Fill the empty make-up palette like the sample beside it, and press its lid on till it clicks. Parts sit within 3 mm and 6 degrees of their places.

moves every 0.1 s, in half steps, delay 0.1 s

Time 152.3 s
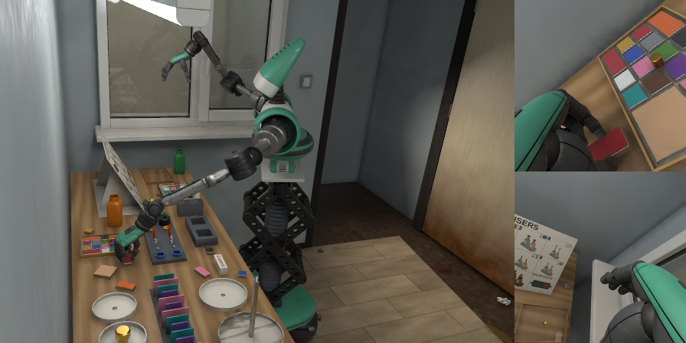C522 R411609794500600500400500501096t515488623i521606624m504606625r487607622l472604602e475617845 L396734600500600500594500535013t515474624i515436626m507456567r490460559l479461554e493647624

L512420499e536462478
L516408523m500500497r500499498l500499498e541460475
L513412566502500496500e544464480
L505426608e525476488
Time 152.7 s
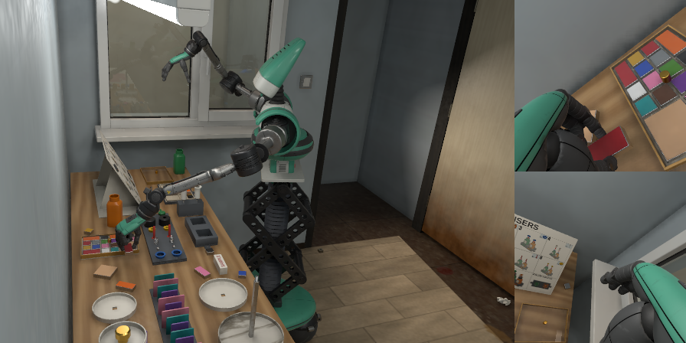C522 R411609794500600500400500501096t515488623i521606624m504606625r487607622l472604602e475617845 L399719603500600500594500535013t515474624i515436626m507456564r490459557l478459552e501640620

L499444628501502494500m499499499r499498499l500499500e509484496
L499458635501500494500e494488502
L500466640
L504476639502500496500
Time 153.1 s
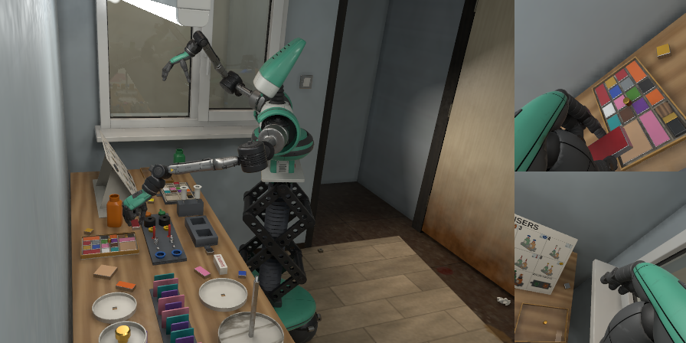C522 R411609794500600500400500501096t515488623i521606624m504606625r487607622l472604602e475617845 L399708627503600501594497535013t515474624i515436626m506455562r490457556l478458551e501637619

L507484640502500496500
L509490639504500495500
L510494640e451496523
L510496640502500496500e441494530
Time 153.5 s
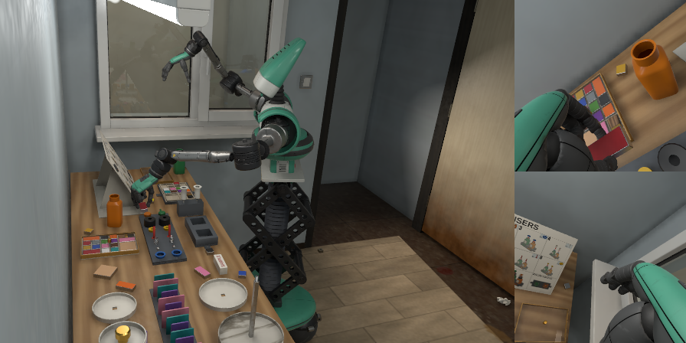C522 R411609794500600500400500501096t515488623i521606624m504606625r487607622l472604602e475617845 L401705655505600503593494535013t515474624i515436626m506455562r490457556l478458551e494637623

L510496640502500496500e435498539
L510500640502500496500e430504547
L507498640503500498500e427500556
L506512638503500498500e424506566
